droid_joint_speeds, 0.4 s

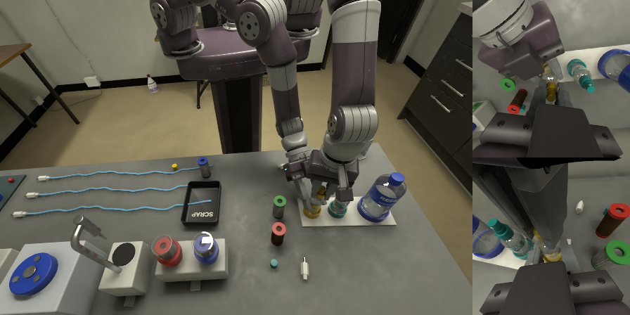R joints -42 61 41 64 43 -46 -13, 535 86 55, 83 8 -55, 11 -99 2, 34. L joints -11 53 24 64 2 40 161, 538 90 112, -1 -2 -100, 48 87 -2, 21. Torso joints 799. Base. Camera 793 -141 596, -66 7 -75, 19 98 -7

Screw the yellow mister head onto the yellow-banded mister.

[0.00, 0.00, 0.00, 0.00, 0.00, 0.00, 0.00, 0.75, -0.02, 0.01, -0.01, -0.02, 0.00, 0.02, 0.02, 1.00, 0.000, 0.000, 0.000, 0.000]
